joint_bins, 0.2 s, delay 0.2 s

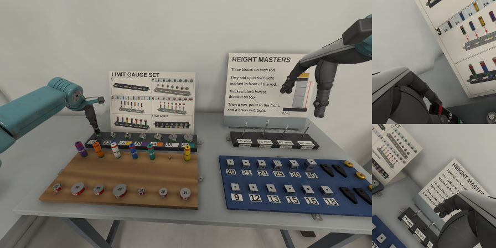R joints 96 55 -41 113 74 -111 46, 480 -291 303, 0 0 -100, 100 0 0, 96, tips 15 -12 123, 21 106 124, 4 106 125. L joints 93 33 -77 47 55 -64 42, 726 379 80, 1 0 -100, -91 -41 -1, 7, tips 15 -30 124, 19 -58 126, 6 -45 63. Torso joints 261. Base. Camera 174 -4 463, 81 -4 -59, -5 -100 0

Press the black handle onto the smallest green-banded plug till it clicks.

128 128 128 128 128 128 128 255 128 128 128 128 128 128 128 128 128 127 127 128 126 128 129 127 0 129 128 128 128 128 128 128 128 128 128 128 128 128
